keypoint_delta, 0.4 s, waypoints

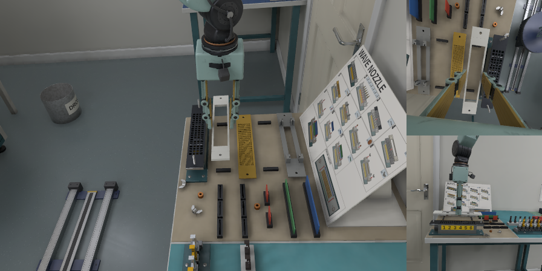R -5 652 781, -4 100 1, -100 -4 4, 49. Camera 766, -6 67 74, 100 9 0

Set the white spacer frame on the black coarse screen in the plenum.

R439470503489500500508500499
